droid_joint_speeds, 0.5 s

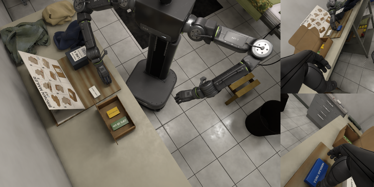R joints 20 64 -55 114 69 -38 -24, 386 -205 874, 0 0 -100, 48 88 0, 81, tips 12 -8 104, 18 88 104, 4 87 105, -10 87 103, -24 86 87. L joints 20 101 -42 128 113 -36 -47, 350 299 1036, 0 0 -100, -47 88 0, 30, tips 13 -18 104, 18 -61 106, 3 -61 105, -10 -61 102, -23 -63 92. Torso joints 827. Base. Camera 840 242 2189, -32 -14 -94, -47 88 3

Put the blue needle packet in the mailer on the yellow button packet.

[-0.03, -0.07, -0.03, -0.12, 0.00, 0.06, -0.09, 0.06, 0.000, 0.000, 0.001, 0.000, -0.013, 0.005, -0.002, -0.003, 0.000, 0.000, -0.004, 0.000, 0.002, -0.002, 0.000, 0.00, 0.00, 0.00, 0.00, 0.00, 0.00, 0.00, 0.63, 0.000, 0.000, 0.000, 0.000, 0.000, 0.000, 0.000, 0.000, 0.000, 0.000, 0.000, 0.000, 0.000, 0.000, 0.000, 0.000, 0.000, 0.000, 0.000]
